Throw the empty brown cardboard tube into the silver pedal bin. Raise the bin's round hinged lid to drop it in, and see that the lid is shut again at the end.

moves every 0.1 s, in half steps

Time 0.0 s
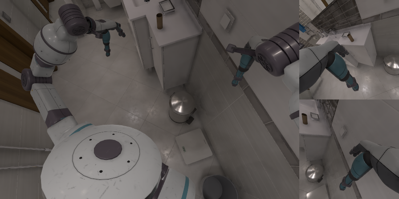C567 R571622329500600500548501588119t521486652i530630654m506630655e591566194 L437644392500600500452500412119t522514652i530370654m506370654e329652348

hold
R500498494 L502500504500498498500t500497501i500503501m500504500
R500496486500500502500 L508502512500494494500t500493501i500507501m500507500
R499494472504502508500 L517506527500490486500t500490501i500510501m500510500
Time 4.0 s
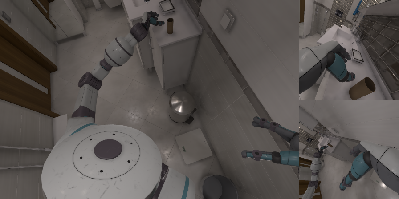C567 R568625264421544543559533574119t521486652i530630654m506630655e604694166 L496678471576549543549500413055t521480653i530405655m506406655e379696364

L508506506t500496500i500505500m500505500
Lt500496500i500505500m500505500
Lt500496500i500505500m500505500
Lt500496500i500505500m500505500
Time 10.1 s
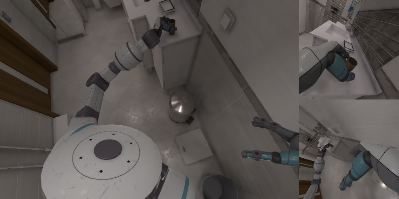C567 R568625264421544543559533574119t521486652i530630654m506630655e604694166 L516678455578549539544500410052t521480653i529403655m506412655e390700364

Lt500496500i500506500m500506500
Lt500496500i500506500m500506500
Lt500495500i500507500m500506500
Lt500500499i500507500m500501500
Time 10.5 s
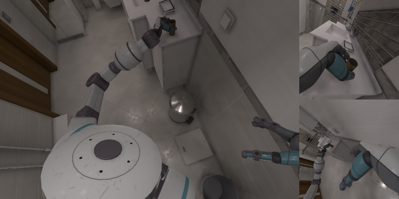C567 R568625264421544543558533574119t521486652i530630654m506630655e604694166 L516678455578549539544500410042t522477654i529411655m506418655e390700364

Li500507499
Lt500501500i500507500
Li500506499
Li500505500
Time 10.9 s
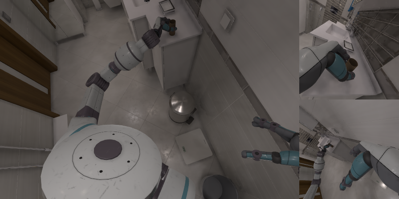C567 R568625264421544543558533574119t521486652i530630654m506630655e604694166 L516678455578549539544500410040t521478653i529419655m506417655e390700364

R500502502 L500498500t500499500i500506500
R498506512 L500490494t500496500i501500500m500502499
R497512528498502502500 L503476484t500492499i500501499m500503499
R494526552496504502500 L505460464t501490499i500502499
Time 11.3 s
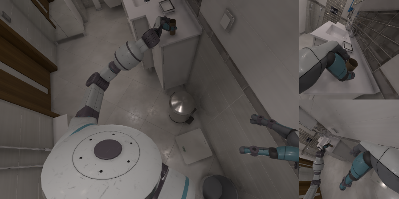C567 R567627269421544543559534573119t521486652i530630654m506630655e604693166 L517675452578549539544500410038t521476653i530419655m506418655e391699365

R492540574494504504500 L508452442i500505499m500504499e502488506
R489556590492506506500 L511460420t500492499e500492504
R491572600492506506500 L515478406t500492499e500504498
R491584598492508506500 L517508399500502502500e500520490
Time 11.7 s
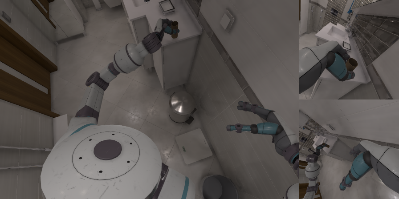C567 R565640288420543542559541569119t521486652i530630654m506630655e606687164 L519668435578548539544500410036t522476653i530420655m506418655e391698365

R493594590494508508500 L517538397498504504500e495530484
R493602580494510508500 L515562400498506504500e491540478
R496608572492510508500 L513574406498506504500e487544474
R498614562492510506500 L513584410500506504500e485546469
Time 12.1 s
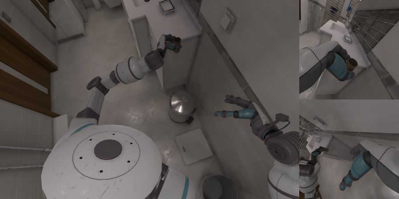C567 R564661305420541544560549563119t521486652i530630654m506630655e607682163 L522681414578551536541501409036t521476653i530420655m506418655e389706361

R500620554494510506500 L511590414500506504500e483546467
R499624544494510508500e488542508 L509594416498506504500e483546465
R501626538494510508500e482554509 L509592418498506504500e483546463
R501628534494510508500 L507594420498506504500e483544461
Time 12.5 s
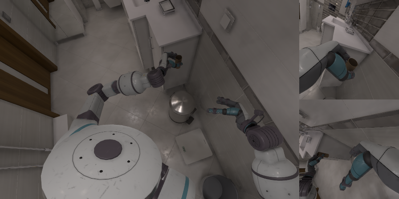C567 R565687314421539547561555557119t521486652i530630654m506630655e605689165 L523700396578553533538502407036t521476653i530420655m506418655e386716353

R503628530494512508500 L507596422498506504500e483544459
R503630524494512508500 L504596424500506504500e483544459
R503632518494512510500 L504596424500506504500e483542459
R503632516494512510500 L502596424498506504500e483542457
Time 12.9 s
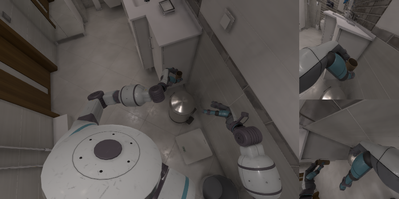C567 R566711319421536550561561551119t521486652i530630654m506630655e599703165 L524718382578555530534502406036t521476653i530420655m506418655e382725345

R504632514494512508500 L502596424498506504500e485540456
R504632512494512508500 L500598424500506504500e486538454
R504632510496514508500 L500596426500506504500e486536454
R504632508496514510500 L500596426498506504500e488536454
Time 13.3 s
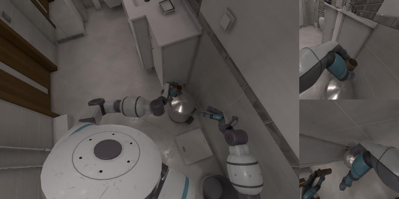C567 R567739322424533556560567543119t521486652i530630654m506630655e589716165 L524739366577557527531503405036t521476653i530420655m506418655e379734335

R506632508496514510500 L500598426498506504500e488534454
R506632510496514508500 L498598426500506504500e490532454
R504630510496516508500 L498598426500506504500e490532454
R504630510496516508500 L496598426498506504500e492530454
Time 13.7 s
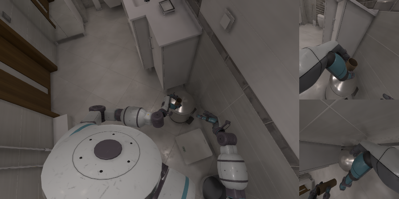C567 R568770324428528563559573534119t521486652i530630654m506630655e579729166 L524762348577560523526503404036t521476653i530420655m506418655e377741325

R506630512496516510500 L496596426498506504500e494528454
R504630514496516508500 L496596426500506504500e496526454
R503628516496516508500 L496596426500506504500e498526454
R501616518496514506500 L496586434498504504500e499522458
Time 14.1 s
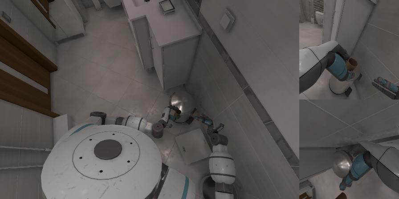C567 R569798328433525570556578527119t521486652i530630654m506630655e568740171 L523783332576562520522504403036t521476653i530420655m506418655e376747315

R503598520498512504500 L496572444498504504500e501518464
R501570516498508502500 L497552460e501512476
R502544508498506502500 L497534474500502502500
R504518504 L500516490
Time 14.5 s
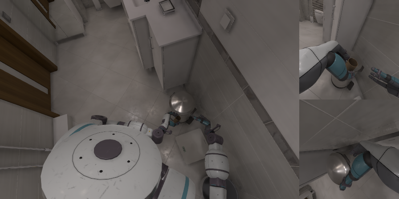C567 R570811331436524573556580523119t521486652i530630654m506630655e562746177 L522793324575564518521504402036t521476653i530420655m506418655e376750309

R500506502 L500504496
hold
hold
R500506500
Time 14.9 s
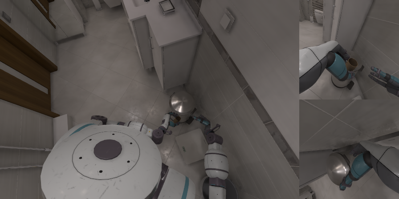C567 R570811331436524573556580523119t521486652i530630654m506630655e561746177 L522793324575564518521504402036t521476653i530420655m506418655e376750309

R500516504
R496530510
R489542516
R481550523500502498500 Lt501492499i499505498
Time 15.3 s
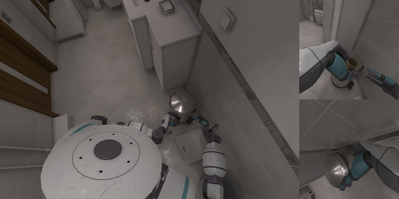C567 R568819333436524573556580523119t521486652i530630654m506630655e559748181 L522793324575564518521504402036t521476653i530420655m506418655e376750309

R477548531
R469536537
R465520539500502500500
R467500535
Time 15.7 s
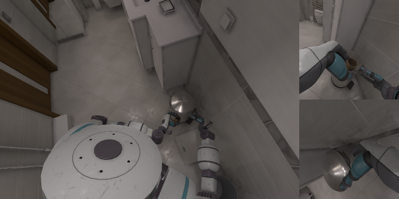C567 R562825341437524574556579523119t521486652i530630654m506630655e553753189 L522793324575564518521504402036t522476653i529420654m506419655e376750309

R475484527
R485468516
R492456508e502498490
R494440506e506494486
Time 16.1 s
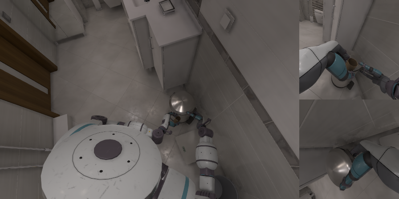C567 R559818344437524574557579522119t521486652i530631653m506630655e551754190 L522793324575564518521504402036t522476653i529420654m506419655e376750309

R492426508e506494486
R488414512e506496490
R481408515i501498501e504498496
R475404523e502500504
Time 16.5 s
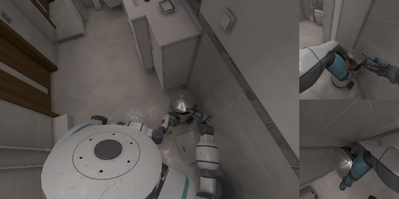C567 R556800347438525574557579521119t521486652i530631653m506630655e552753188 L522793324575564518521504402036t522476653i529420654m506419655e376750309

R471404527e502502514
R467406533e499504524
R463410537e497506534 L500500502
R457414543e493510544 L504500506
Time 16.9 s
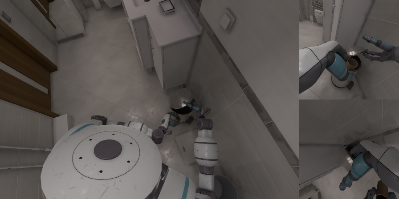C567 R549780354437525574557579522119t521486652i530629654m506630655e551754192 L523793324575564518521504402036t522476653i529420654m506419655e376750309

R450422546i500499500e488512550 L510502514
R448428550e484512558 L519506529
R446436552e480512563 L529510543500498500500
R450448548i500503499e480510559 L536516557500496502500
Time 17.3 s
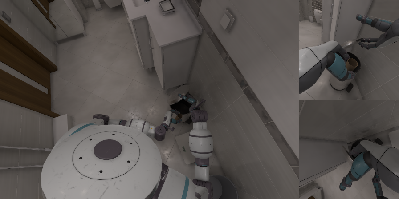C567 R538766364437525574557579522119t521486652i530625655m506630655e548757205 L527794331575564519521504402036t522476653i529420654m506419655e380750311

R459460541e482506549 L542522565498494502500
R471474527i501506498e489504532 L546528568
R483486515i501505498e493502518 L544536565500496502500
R494496506i501505498e498502506 L540542563500496502500
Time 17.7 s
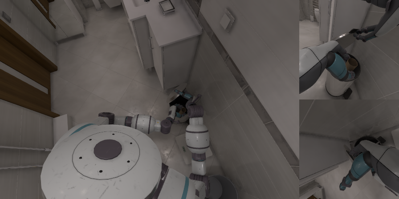C567 R532761369437525574557579522119t521486652i530628654m506630655e545758213 L537801346573565521525503403036t522476653i529420654m506419655e390751314

L538548561500496502500
R500500500 L532556557500496500500e550504506
Ri500506498 L530560551500496500500e548502504
L523560545e542502501
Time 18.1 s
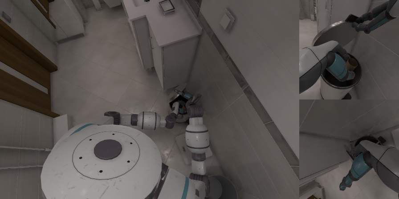C567 R532761370437525574557579522119t521486652i530630653m506630655e545758213 L544813358573565523527503404036t522476653i529420654m506419655e401751316

Ri500503499 L519554533e536504499
Ri500499500 L511540522
Ri500497501 L508524514
L502512506
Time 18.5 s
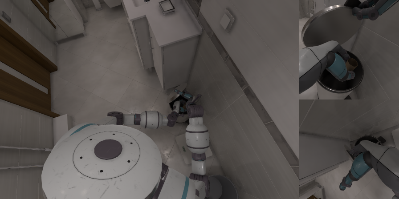C567 R532761370437525574557579522119t521486652i530631653m506630655e545758213 L547821362573565523527503404036t522476653i529420654m506419655e407752316

Ri500498501
hold
hold
Lt500494499i500503499m500503499
L500502500t500498500i500501500m500501500
